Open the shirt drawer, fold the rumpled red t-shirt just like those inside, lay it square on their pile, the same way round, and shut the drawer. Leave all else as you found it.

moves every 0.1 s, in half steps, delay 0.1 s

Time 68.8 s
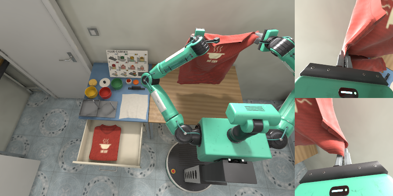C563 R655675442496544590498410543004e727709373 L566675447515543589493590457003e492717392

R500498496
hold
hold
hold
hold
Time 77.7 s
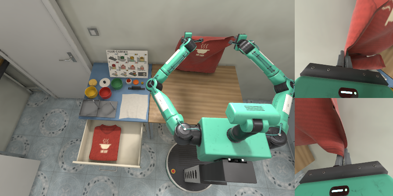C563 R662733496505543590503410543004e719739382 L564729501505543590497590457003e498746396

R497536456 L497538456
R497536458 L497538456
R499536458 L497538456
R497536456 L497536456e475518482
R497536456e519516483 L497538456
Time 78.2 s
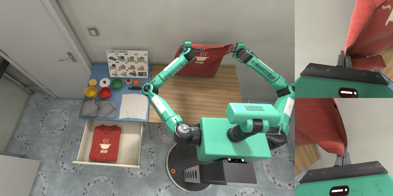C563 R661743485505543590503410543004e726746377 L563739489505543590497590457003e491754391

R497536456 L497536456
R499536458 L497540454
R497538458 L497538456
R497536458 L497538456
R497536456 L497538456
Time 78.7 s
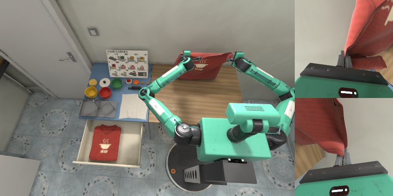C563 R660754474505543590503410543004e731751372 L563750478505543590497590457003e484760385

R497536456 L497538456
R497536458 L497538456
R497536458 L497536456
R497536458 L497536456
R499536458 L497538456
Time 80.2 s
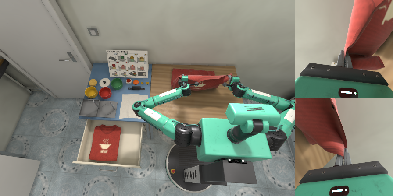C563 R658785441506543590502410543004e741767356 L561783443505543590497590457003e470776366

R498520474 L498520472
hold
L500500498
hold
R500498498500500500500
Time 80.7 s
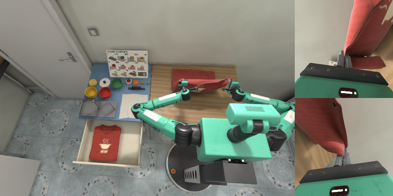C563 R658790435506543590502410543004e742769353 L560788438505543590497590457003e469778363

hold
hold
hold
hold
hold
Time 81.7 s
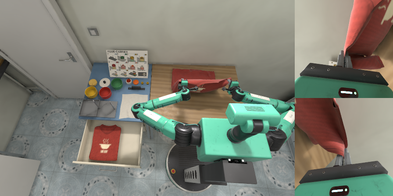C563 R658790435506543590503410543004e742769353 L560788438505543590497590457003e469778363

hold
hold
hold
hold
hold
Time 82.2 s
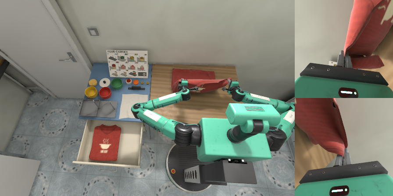C563 R658790435506543590503410543004e742769353 L560788438505543590497590457003e469778363

hold
hold
R499510484 L499512482
R500524470 L498526468
R500530462 L498530462
R498528462 L496528464
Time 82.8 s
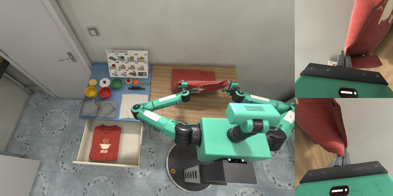C563 R658793433506543590502410543004e742771352 L560791435505543590497590457003e468779361

R498530464e503512488 L496532464
R498530466e503510490 L498532464
R498528466 L498530464
R498528466 L498530464
R498530464 L498530464
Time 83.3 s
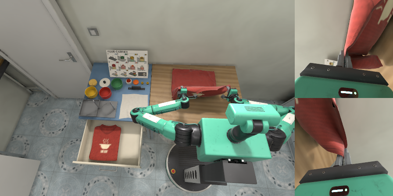C563 R657802423506543590502410543004e743774348 L559800425505543590497590457003e466783355

R500530464500500500500 L498530464
R500530464 L498532462
R498530466 L498532462
R498528466 L496530464e495506482
R498530464 L496530464e495504484
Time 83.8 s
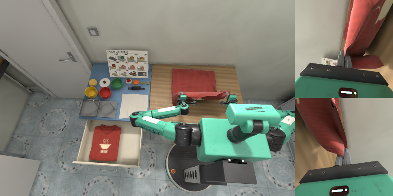C563 R657810414505543590503410543004e743779343 L559809416505543590497590457003e465786348

R498530464 L498530464
R498530464 L498530464
R498530466 L498532464
R498530466 L498532464
R498528466e499510488 L498530464
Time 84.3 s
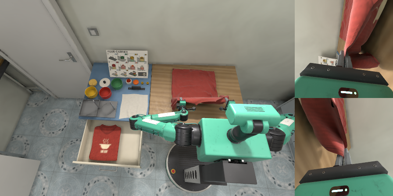C563 R656819405505543590503410543004e743784338 L558817406505543590497590457003e463789343

R498528464e499510490 L496530464
R500530464 L496530464
R500530464 L498532464
R498528466 L498530464
R498530466 L498530464
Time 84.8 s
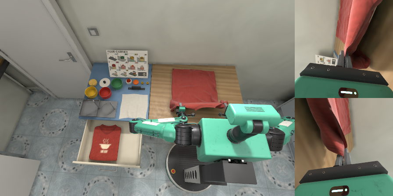C563 R656827396506543590503410543004e743788334 L557826397505543590497590457003e463792336

R498530466 L498530464
R498528466 L498530466
R498528468 L498530468
R500528470 L498530468
R500528468 L498530466e501504490
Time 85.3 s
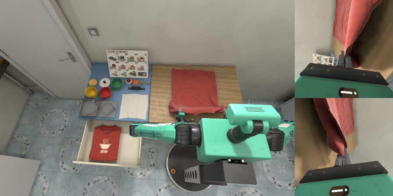C563 R655836387505543590502410543004e742792329 L556835388505543590497590457003e463794331

R498528468 L498530468e501504490
R498528468 L498530468e501508486
R498526468 L498530466
R498528468e493512492 L498530468
R498528468e494510494 L498530468
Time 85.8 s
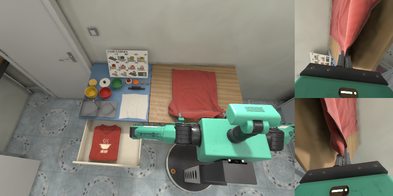C563 R655844379505543590502410543004e741796325 L556843380505543590497590457003e463797327

R498528468 L498530468
R498528468 L498530466
R498528468 L498528466
R500526470 L496528468
R501516480 L499516480
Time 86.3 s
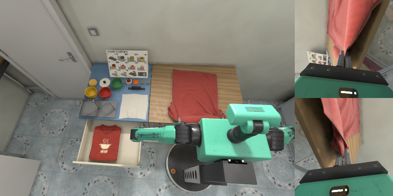C563 R654852371505543590502410543004e739799322 L556852371505543590498590457003e464799322

L499504492
L500500500
hold
hold
R500498498500500500500
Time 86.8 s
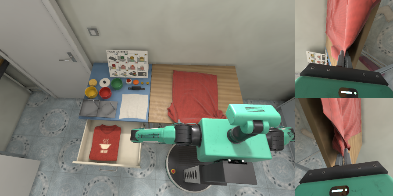C563 R654854369505543590502410543004e738800320 L555854369505543590498590457003e465800321

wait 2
L500498498 E500506
E500527
E500558
E500587
E500600
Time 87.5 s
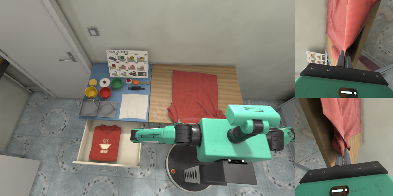C563 R654854369505543590503410543004e738800320 L555854369505543590498590457003e465800321

E500591
E500562
hold
hold
hold
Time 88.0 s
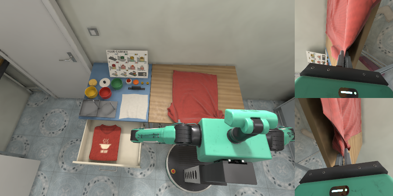C563 R654854369505543590503410543004e738800320 L555854369505543590498590457003e465800321

hold
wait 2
R506498502500500500528
R510498505
hold
hold
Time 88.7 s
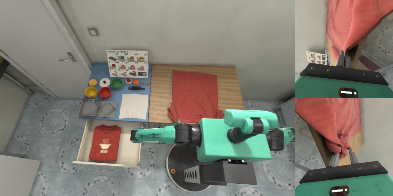C563 R655854370505543590503410543032e739799320 L555854369505543590498590457003e465800321

hold
hold
R501496482
R504492464
R503490458
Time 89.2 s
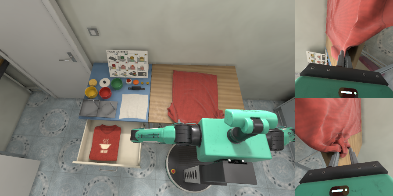C563 R655853367505544590503410544032e740799320 L555854369505543590498590457003e465800321

R503488460e503500488
R503490458e503500490
R503490460
R504486466
R504484470
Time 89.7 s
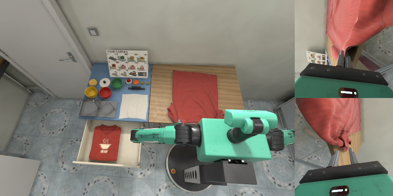C563 R656851356505544590503410544032e741799315 L555854369505543590498590457003e465800321

R502482472
R500482472
R502482472
R502484474
R501490484
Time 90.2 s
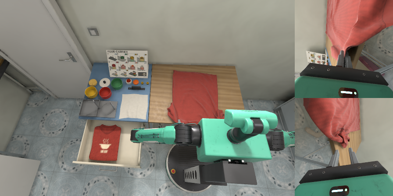C563 R657846349505544590503410544032e742798311 L555854369505543590498590457003e465800321

hold
R500498498
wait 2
R504500506494510506520
R507502514489520513500
R507502518487524515500e493508510
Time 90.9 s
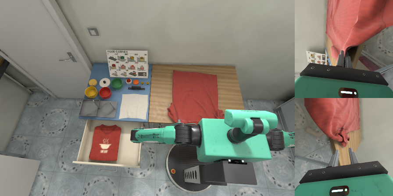C563 R657846348507545589506411545032e743798310 L555854369505543590498590457003e465800321

R507502518487524515500e493506512
R507502516487522515500e495504508
R507502514485522515500
R507502516485524515500
R507502516487524515500
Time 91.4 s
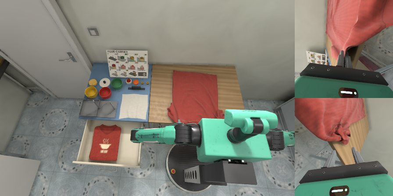C563 R660846353518558579528420552052e741800312 L555854369505543590498590457003e465800321

R507502516487522515500
R507502516487522515500
R507502516487524515500
R507502514487524515500
R505502514487522515500
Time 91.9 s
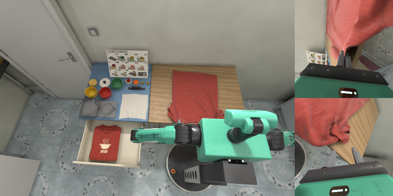C563 R662847358525571566551432553052e739801314 L555854369505543590498590457003e465800321

R505502514487522515500e499498514
R505502516487522515500
R505502516487522515500
R505502514487524515500
R505500514487524515500
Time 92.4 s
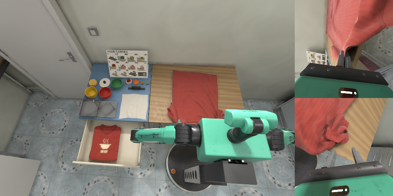C563 R663848363527582551571447547052e739801316 L555854369505543590498590457003e465800321

R505500514487522515500
R505502516487522515500
R505502514487522515500
R503500514487522515500
R503500514487524515500
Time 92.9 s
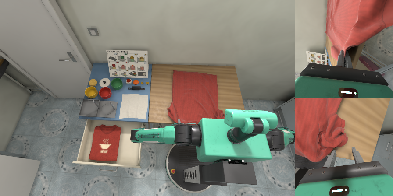C563 R664849367524591535586464536052e739801317 L555854369505543590498590457003e465800321

R503500516487524515500
R503500514487522515500
R503500514487522515500
R501500514487522515500
R501500516487522515500
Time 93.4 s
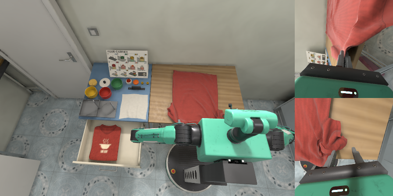C563 R665849371516597518596481519052e738801318 L555854369505543590498590457003e465800321

R501500516487522517500e502496506
R503500516487524515500
R503498514487524515500
R501502514487520515500
R501520508493512509500
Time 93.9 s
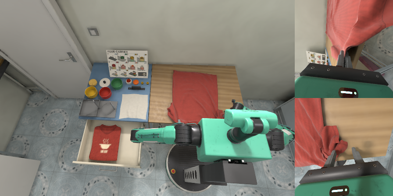C563 R665850376504600503600496499052e738801319 L555854369505543590498590457003e465800321

R500538502
R500546496
R500542498
R500524498
R500508498
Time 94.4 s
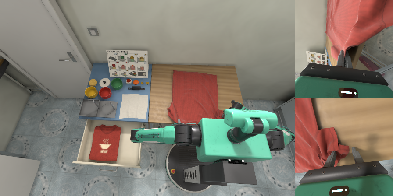C563 R666859377500600499600500493052e736803317 L555854369505543590498590457003e465800321

R500500498
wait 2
R500500498
R500502498
R500504498
R500504498
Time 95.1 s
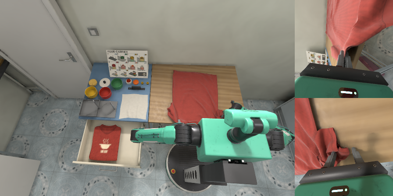C563 R666861377500600500600500494052e736803317 L555854369505543590498590457003e465800321

hold
R500502498
R500504498
hold
R500502498
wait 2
R500502498500500500460
R500502498500500500460
R500502498500500500460
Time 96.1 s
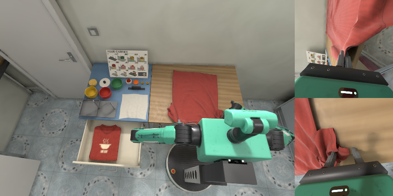C563 R665861377499600500600501494042e736804317 L555854369505543590498590457003e465800321

R502502498500500498490
R502502498500500498494
R500502498500500500490
R500502498500500500494
R502504498500500500494
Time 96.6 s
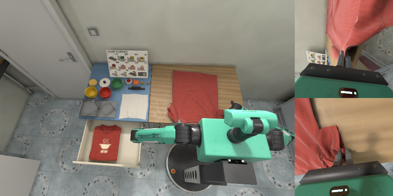C563 R665861377500600500600500494011e736804317 L555854369505543590498590457003e465800321

R500502498500500500494
hold
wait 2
R502502500500500498490
hold
R502504498
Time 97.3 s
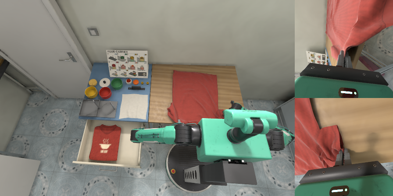C563 R665861377500600500600500494004e736804317 L555854369505543590498590457003e465800321

hold
R502502498
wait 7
R508492499 L498498498
R514480499 L494500498
R516474501 L494500500
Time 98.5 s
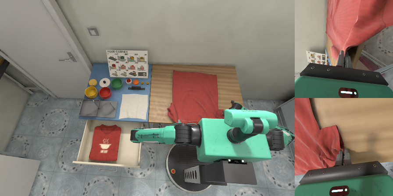C563 R666860377500600499600500494004e736803317 L555854369505543590498590457003e464800321

R516472501 L494498500
R516470501 L494498498
R516472501 L494500498
R524484502 L492500499
R532494504 L490500499
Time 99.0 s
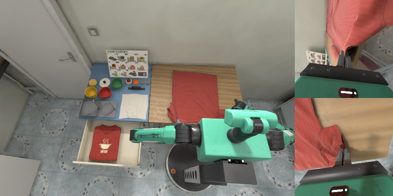C563 R671853378500600500600500494004e740799317 L553854369505543590498590457003e463799321

R534500506 L490502499
R534500506 L490502499
R534500504 L488502499
R534500504 L488502499
R534500504 L488502499
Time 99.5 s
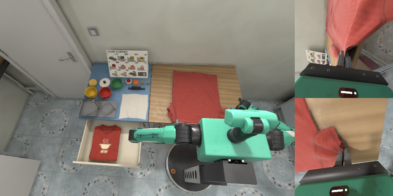C563 R680853380500600500600500494004e745794314 L550855369505543590498590457003e462796320

R536500506 L488502501
R534500506 L490502501
R532498504 L490502499
R520498503
L496500498
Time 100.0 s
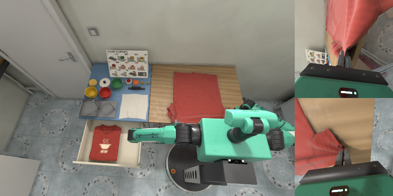C563 R689853381500600500600500494004e749788312 L548856370505543590498590457003e460794320

hold
R502498498
hold
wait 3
R501502486 L500500494
R502506474 L499500492
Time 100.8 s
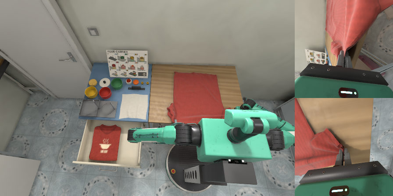C563 R689853381500600500600500494004e749788311 L548856370506543590498590457003e460794320

R502506470 L501500490
R500506470 L501502490
R502508470 L501502492
R502508470 L501502492e502502506
R500506470500500500500 L501500490
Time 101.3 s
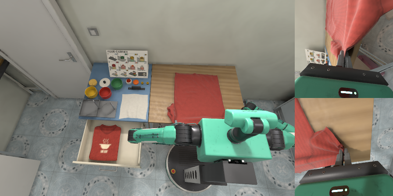C563 R690855374500600500600500494004e751785307 L548856368505543590498590457003e460795319

R500506468 L501500492
R502506468 L501500490
R502506472 L501500490
R501504482
hold
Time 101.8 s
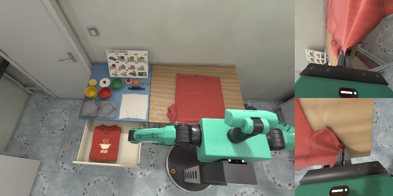C563 R690857367500600500600500493004e753782302 L549857366505543590498590457003e461796319

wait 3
L498500498
hold
R498500498 L500500498
R494504500 L504500498
R490508501 L508500497
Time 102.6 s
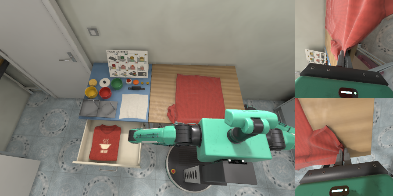C563 R690858366500600500600500493004e753782302 L549857366505543590497590457003e461796319

R486510503 L508502499
R488508503 L506502500
R494504500 L504500498
hold
R498500498
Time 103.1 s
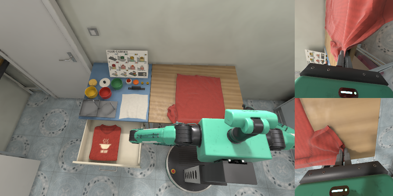C563 R687860367500600500600500494004e751786303 L551857366505543590497590457003e463798319

hold
hold
R500500498500500500522 L500500500500500500523
hold
L500498498
hold
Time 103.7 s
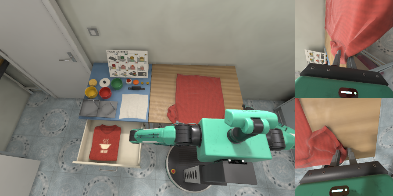C563 R687860367500600500600500493026e751786303 L551858366505543590497590457026e463798319

hold
hold
hold
hold
hold
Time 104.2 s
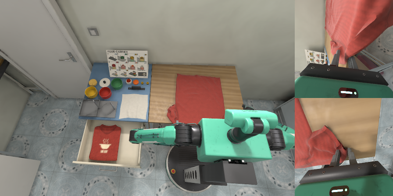C563 R687860367500600500600500494026e751786303 L551857366505543590497590457026e463798319

hold
hold
hold
hold
hold
